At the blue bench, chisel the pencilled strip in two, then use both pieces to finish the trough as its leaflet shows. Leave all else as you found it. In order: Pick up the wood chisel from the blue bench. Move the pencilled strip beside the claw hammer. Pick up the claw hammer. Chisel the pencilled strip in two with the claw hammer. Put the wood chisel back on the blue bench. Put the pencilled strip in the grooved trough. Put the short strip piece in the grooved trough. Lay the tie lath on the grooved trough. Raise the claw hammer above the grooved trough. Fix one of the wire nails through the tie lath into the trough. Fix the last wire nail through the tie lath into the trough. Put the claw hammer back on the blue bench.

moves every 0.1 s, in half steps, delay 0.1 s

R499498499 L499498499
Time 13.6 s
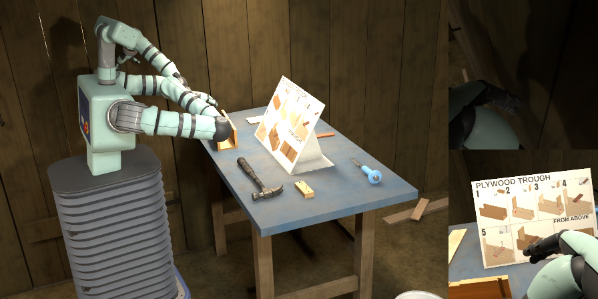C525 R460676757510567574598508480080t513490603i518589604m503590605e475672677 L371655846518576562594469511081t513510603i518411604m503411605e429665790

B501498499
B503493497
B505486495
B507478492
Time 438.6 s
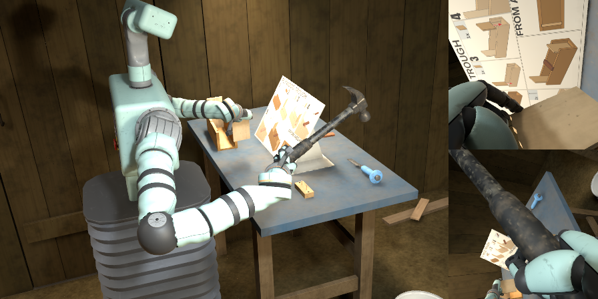C525 R518642563474468591564565541000t533556580i518529562m498529560e447647482 L494689741474555580405499469046t513500605i512420606m505462553e421666733

L449474580500512500500
L452478580500512500500e434376533
L455482580499510499500e447376520
L461492583e466400508
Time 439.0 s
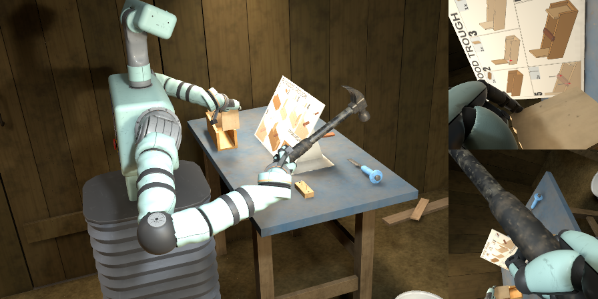C525 R518641564474468591564565541000t533556580i518529562m498529560e447647482 L484684759481554582402499478046t512500604i512420606m505462553e405641744

L468504582500502500500e479430501
L478514558e490472498
L488524528t502479500e496508499
L494516508e500510500
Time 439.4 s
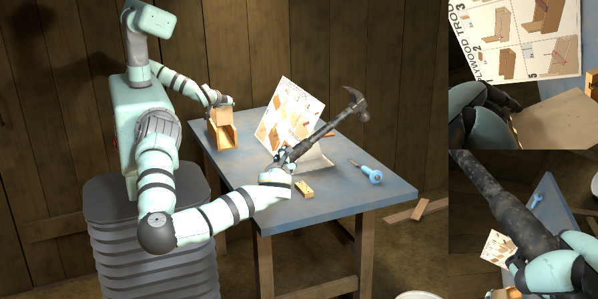C525 R518642564474468591564565541000t533556580i518529562m498529560e447647482 L479687773483554582402499480046t512500604i512420606m505462553e399626745

L496502501e500502500
hold
hold
L499502499
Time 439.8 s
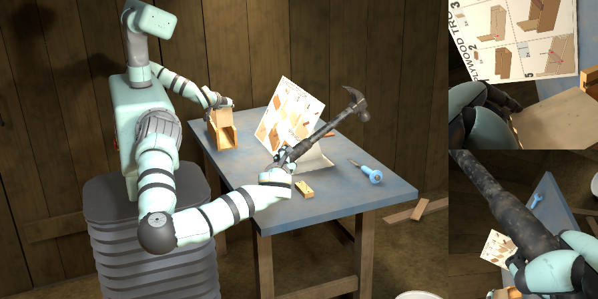C525 R518642564474468591564565541000t533556580i518529562m498529560e447647482 L479688774483554582402499480046t513500605i512420606m505462553e399627745

L499506499500498500500
L497508500
L497506500
L497506500
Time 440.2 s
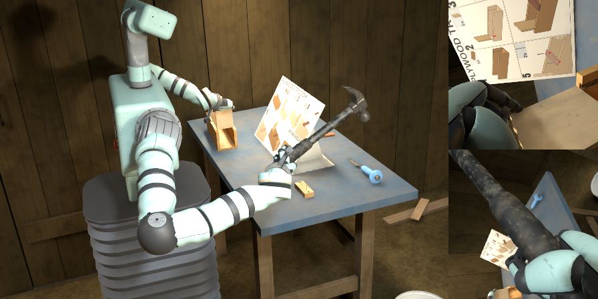C525 R518642564474468591564565541000t533556580i518529562m498529560e447647482 L479690774482554582402499479046t513500605i512420606m505462553e399630744

L497504500
L497502500500498500500
L497500500500496500500
L500500500
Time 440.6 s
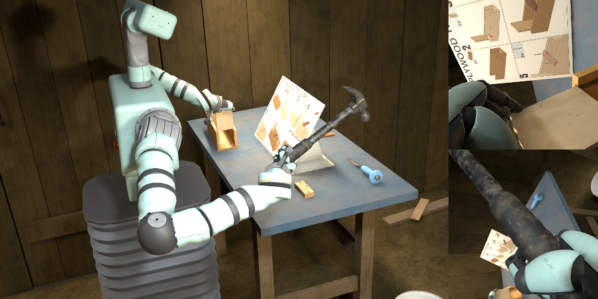C525 R518642564474468591564565541000t533556580i518529562m498529560e447647482 L479692774481554582402499478046t513500605i512420606m505462553e399631744

L500498500500498500500
L499498501
L497500500500502497500
L496500499
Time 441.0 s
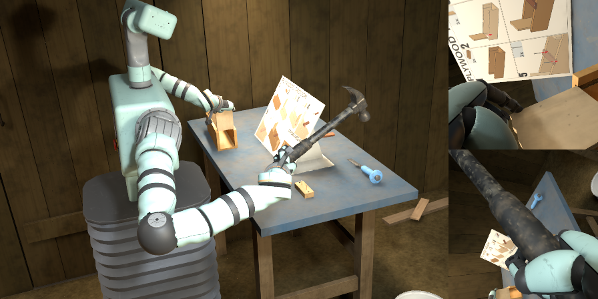C525 R518642564474468591564565541000t533556580i518529562m498529560e447647482 L479692774480554582403499477046t512500605i512420606m505462553e400633744

L493500498500504500500
L494500500500506500500
L497502500
L499502501500504500500
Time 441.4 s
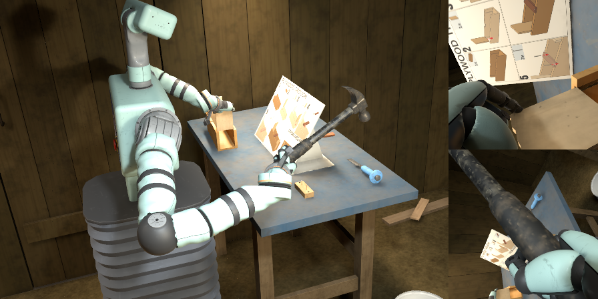C525 R518642563474468591564565541000t533556580i518529562m498529560e447647482 L479692774483554582402499480046t511500604i512420606m505462553e399632744

L499502501
L497504503499500499500
L496504501499498499500
L496506501500498500500t505480500
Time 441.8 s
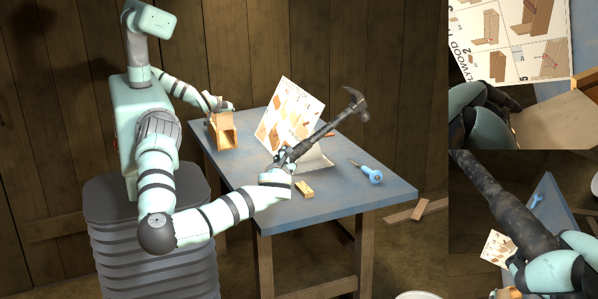C525 R518642563474468591564565541000t533556580i518529562m498529560e447647482 L479693774484554582402500481046t510500604i512420606m505462553e399632744

L497506503500498500500
hold
L494504503
hold
hold
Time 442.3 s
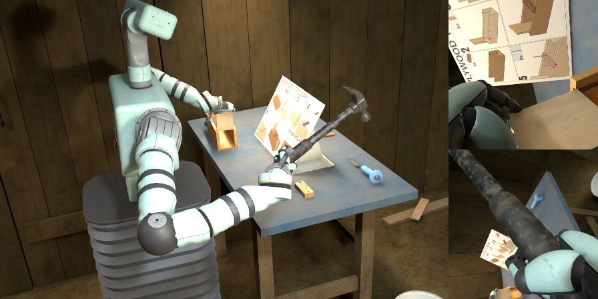C525 R518642563474468591564565541000t533556580i518529562m498529560e447647482 L479693774483554582402500480046t511500604i511420606m505462553e399633744

L494492503
L496482501t506480500
L496474501
L496472501t501480500
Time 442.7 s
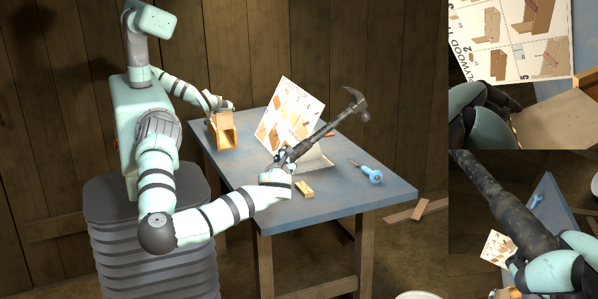C525 R518642564474468591564565541000t533556580i518529562m498529560e447647482 L479691774483554582402499480046t515500605i512420606m505462553e399632744

hold
L499496499
hold
Lt498480500
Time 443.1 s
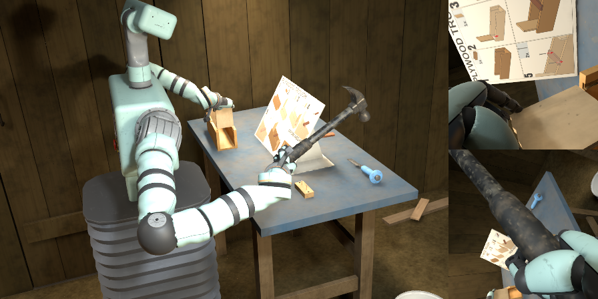C525 R518642563474468591564565541000t533556580i518529562m498529560e447647482 L479689774483554582402499480046t515500605i512420606m505462553e399629744

hold
hold
L496502501503500500500
L494506503504502499500
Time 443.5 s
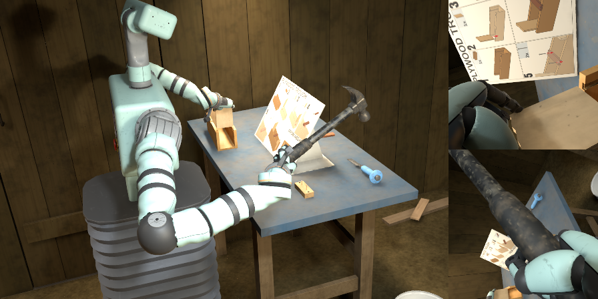C525 R518642564474468591564565541000t533556580i518529562m498529560e447647482 L479689774483554582402499480046t514500605i512420606m505462553e399629744

L496504501504502499500
hold
hold
hold
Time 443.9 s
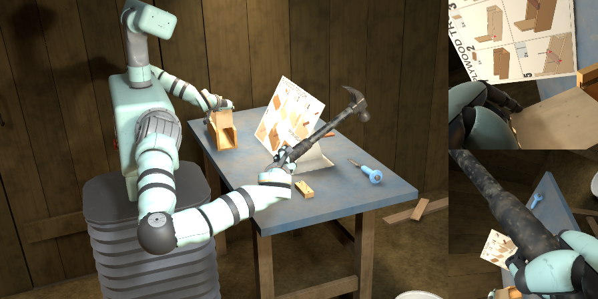C525 R518642564474468591564565541000t533556580i518529562m498529560e447647482 L479690774483552584402500480046t513500605i512420606m505462553e399631744

L497498500499500499500
L497502500499500496500
L497504500
L497504500
L497502500500498500500
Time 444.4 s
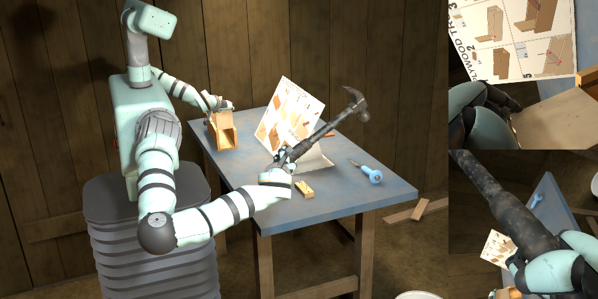C525 R518642564474468591564565541000t533556580i518529562m498529560e447647482 L479691774484553583402502480046t513500605i512420606m505462553e398631744

L496500499500494500500
L499498499500494500500
L503498500
hold
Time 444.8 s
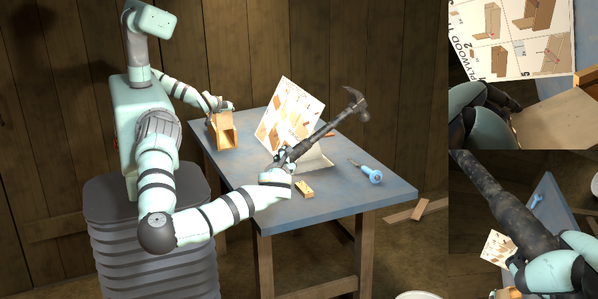C525 R518642564474468591564565541000t533556580i518529562m498529560e447647482 L479692774481553583403502477046t513500605i512420606m505462553e399634744

L497498500501502499500
L494498500501504499500
L493498498500506500500
L494498500500508500500
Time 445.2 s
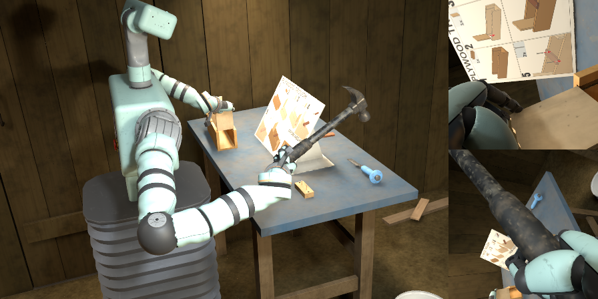C525 R518642564474468591564565541000t533556580i518529562m498529560e447647482 L479692774483553583402502479046t513500605i512420606m505462553e399634744

L497500500500508500500
hold
L499498501500502500500
L499500501
L496500501499500499500
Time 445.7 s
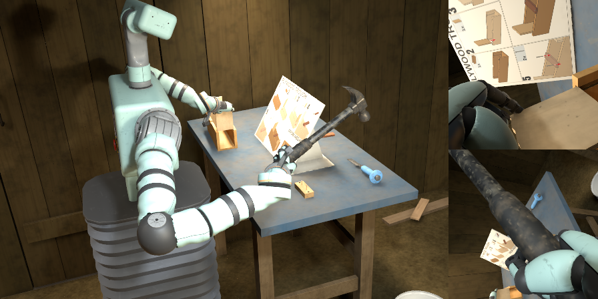C525 R518642563474468591564565541000t533556580i518529562m498529560e447647482 L479692774486552584401502483046t513500605i512420606m505462553e398632744

L497500500499498499500
L497502500500496500500
L501500501500494500500t499480500i502521501
L503500500500494500500
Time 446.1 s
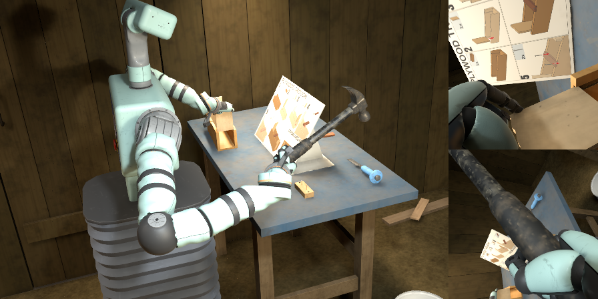C525 R518642564474468591564565541000t533556580i518529562m498529560e447647482 L479693774484553583402502480046t513500605i512420606m505462553e398633744

hold
L496500499
L494500500500504500500
hold
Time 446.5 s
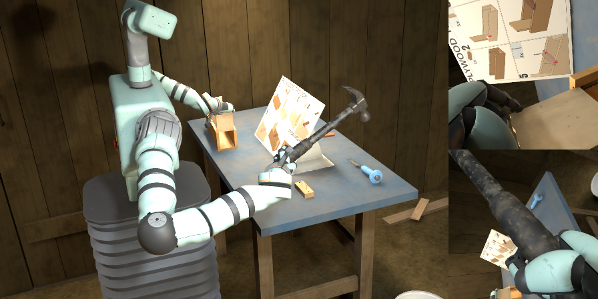C525 R518642564474468591564565541000t533556580i518529562m498529560e447647482 L479694774483553583402502479046t512500604i513420606m505462553e399635744

L496498501500502500500
hold
hold
L496498499t501480500
L496502499
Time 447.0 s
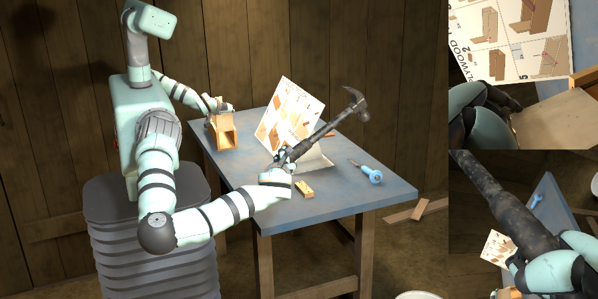C525 R518642564474468591564565541000t533556580i518529562m498529560e447647482 L479694774484553583402502480046t512500604i513420606m505462553e398635744

L497520500
L497538500
L497546500e506534494
L497546500
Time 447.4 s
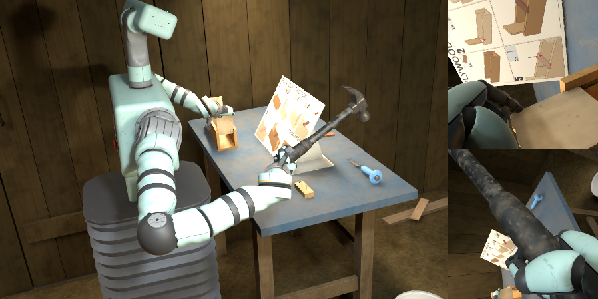C525 R518642563474468591564565541000t533556580i518529562m498529560e447647482 L479699774484553583402502480046t513500605i513420606m505462553e398639743

L497542500
L497538500
L497530500
L497520500
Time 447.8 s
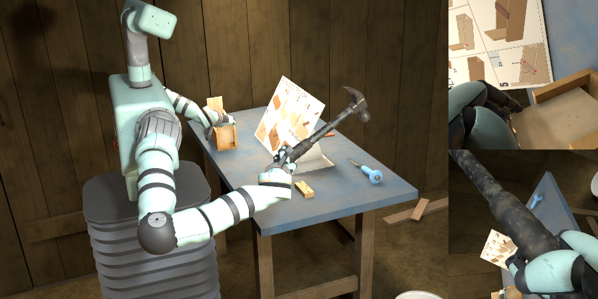C525 R518642563474468591564565541000t533556580i518529562m498529560e447647482 L479709774484553583402501480046t513500605i513420606m505462553e400647741

L497508500
hold
hold
Lt502480500
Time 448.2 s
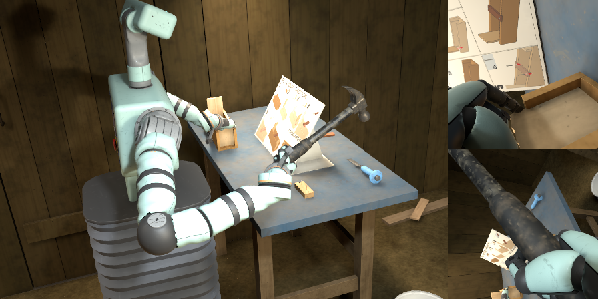C525 R518642563474468591564565541000t533556580i518529562m498529560e447647482 L479712774484553584402502480046t512500604i512420606m505462553e400649741

Lt502485500i501516501
Lt500495501i500505501
L497498500t500501500i500499500
hold
Lt500501500i501498500
Lt500502500i500498500
L497496500t500507499i500495499m500500501
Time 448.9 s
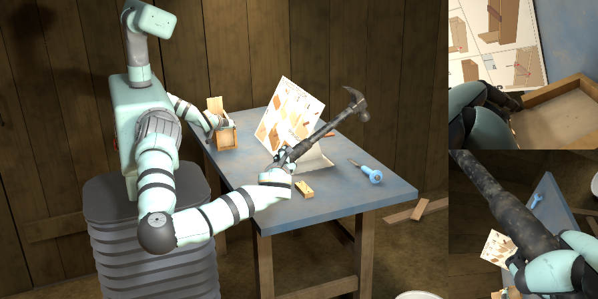C525 R518642564474468591564565541000t533556580i518529562m498529560e447647482 L479712774484553583402501480050t512503604i512418606m505462553e400649741

Lt500507499i500495499m500501505
Lm500500505
Lt501502500i501497499m500500505
Lm500500505
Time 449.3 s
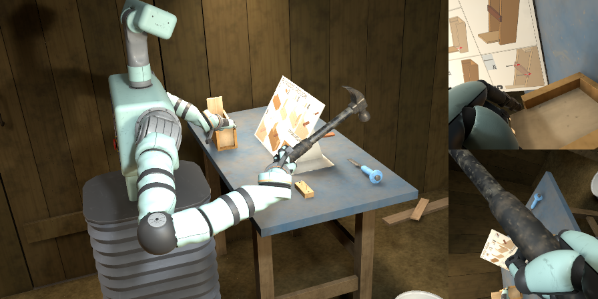C525 R518642564474468591564565541000t533556580i518529562m498529560e447647482 L479712774484553583402501480059t512510603i512413604m505463557e400649741

hold
L499492496
L503472469m500500501
L509448444
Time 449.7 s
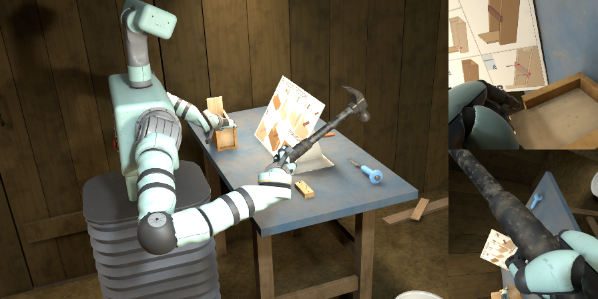C525 R518642564474468591564565541000t533556580i518529562m498529560e447647482 L479711774484553583402501480060t513510603i513411604m505463562e400649741

L509428446
L505416462e501466510
L502408476e501452513
L502404484e501444513
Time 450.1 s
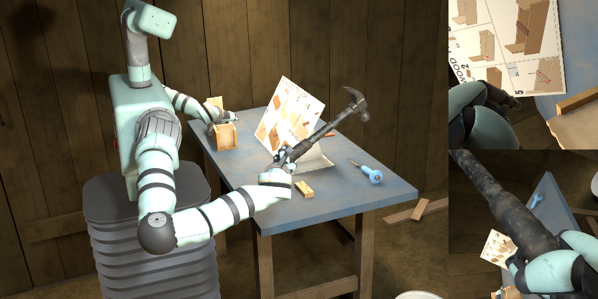C525 R518642563474468591564565541000t533556580i518529562m498529560e447647482 L481697763484553583402501480060t513510603i513411604m505463562e399644742

L500404489e503438511
L500408489e503440509
L499442493e504460504
L499478499e504484501
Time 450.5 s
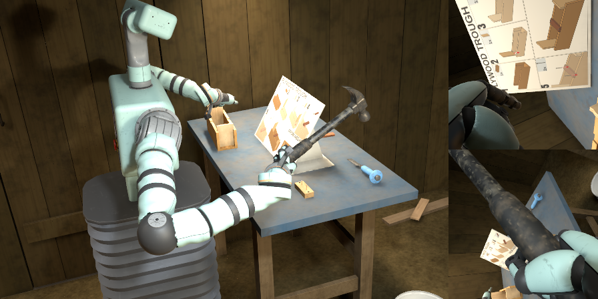C525 R518642564474468591564565541000t533556580i518529562m498529560e447647482 L481677760484553583402501481060t513510603i513411604m505463562e399631744

L499494501
hold
hold
hold
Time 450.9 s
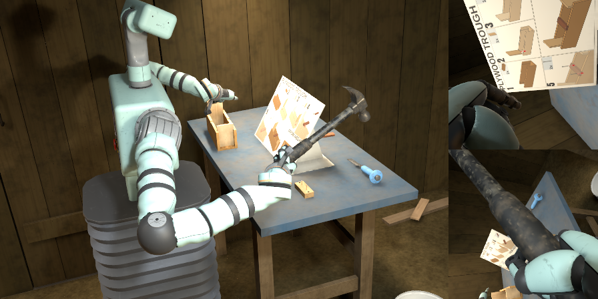C525 R518642564474468591564565541000t533556580i518529562m498529560e447647482 L482675759484553583402501480060t513510603i513411604m505463562e400629745

hold
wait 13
L500500500499500499500
L510508499492498491500e507504502
L528520498479498484500e518496505
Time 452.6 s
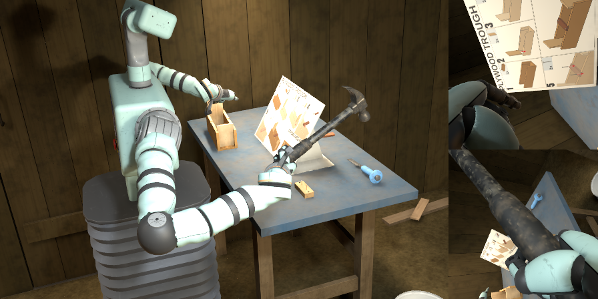C525 R518642564474468591564565541000t533556580i518529562m498529560e447647482 L482676759484554583402502480060t513510603i513411604m505463562e400630745

L548532495465498475500e532496505
L564538494455494468500e541488508
L572536494448492461500e548484506
L578528497443490458500e545474506
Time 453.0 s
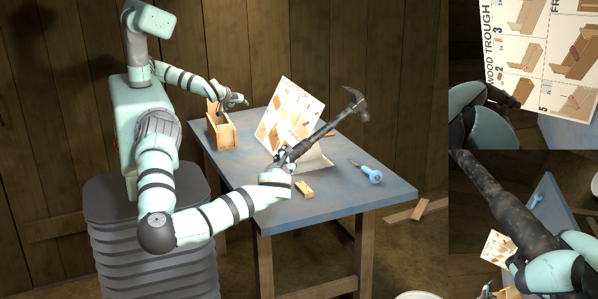C525 R518642564474468591564565541000t533556580i518529562m498529560e447647482 L495684757494576564405515474060t513510603i513411604m505463562e406629746

L578514500441488457500e544468505
L571498504444486460500e541470502
L559486509448486464500e534470501
L547480511458488468500e525474500
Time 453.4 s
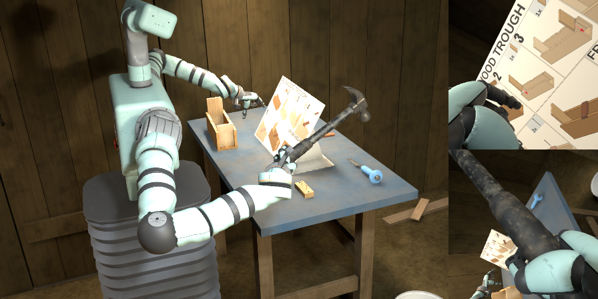C525 R518641564474468591564565541000t533556580i518529562m498529560e447646482 L512687756516595528415527455060t513510603i513411604m505463562e416624747

L530482510469490477500e517480500
L515486507482494487500e508486500
Le503492500
L500496500
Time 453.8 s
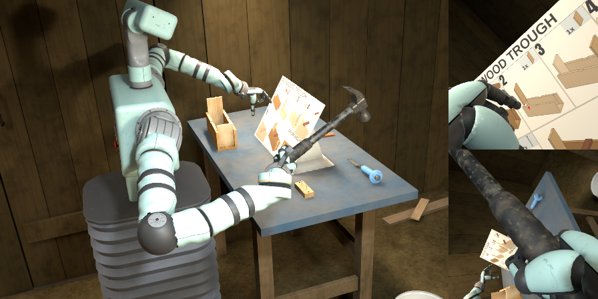C525 R518642564474468591564565541000t533556580i518529562m498529560e447647482 L519685758528595511422529444060t513510603i513411604m505463562e420620746

hold
L497496500
hold
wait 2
L501496501497500497500
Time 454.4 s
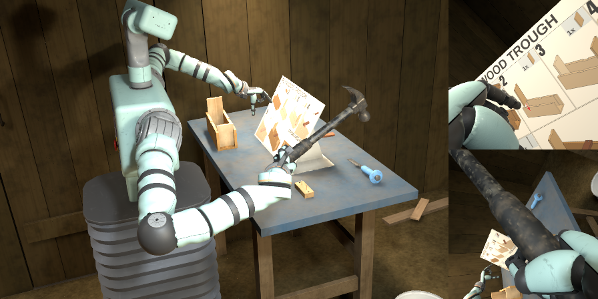C525 R518642564474468591564565541000t533556580i518529562m498529560e447647482 L519685758528595511422529444060t513510603i513411604m505463562e421619746

L508492506487496490500e506496500
L521484513475490483500e514486500
Re499504501 L531472523462486475500e520476497
L535458533452484468500e523470495
